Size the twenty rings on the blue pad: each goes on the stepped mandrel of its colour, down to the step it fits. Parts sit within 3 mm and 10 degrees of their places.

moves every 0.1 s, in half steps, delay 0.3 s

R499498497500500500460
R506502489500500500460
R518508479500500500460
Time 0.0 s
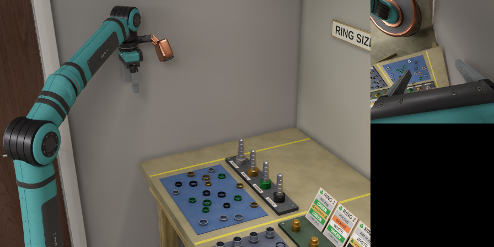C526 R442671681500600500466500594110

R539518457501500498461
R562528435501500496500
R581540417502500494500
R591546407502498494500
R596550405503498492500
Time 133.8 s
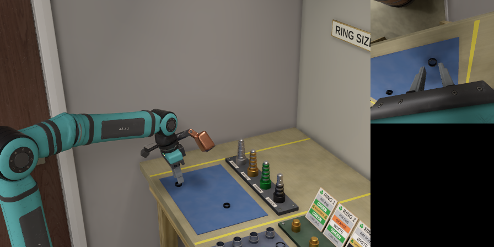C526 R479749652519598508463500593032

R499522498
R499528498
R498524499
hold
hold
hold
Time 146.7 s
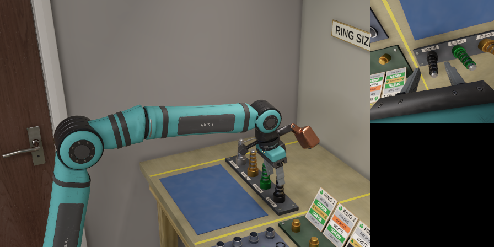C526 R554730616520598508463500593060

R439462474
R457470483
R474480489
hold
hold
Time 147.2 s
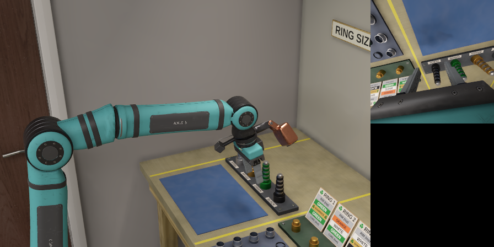C526 R539722610520598508463500593060

hold
hold
hold
hold
hold
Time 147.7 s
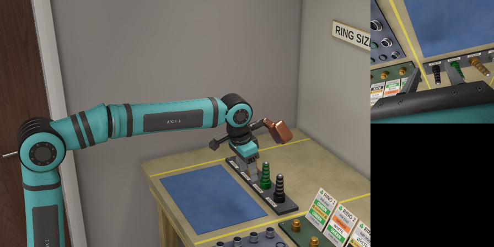C526 R537721609519598508463500593060

hold
hold
hold
hold
hold
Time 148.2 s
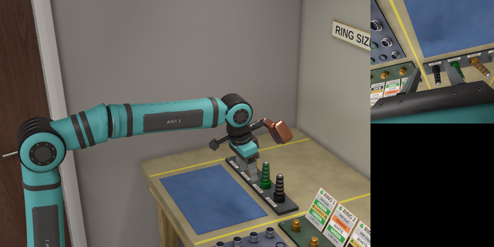C526 R537721609519598508463500593060

done
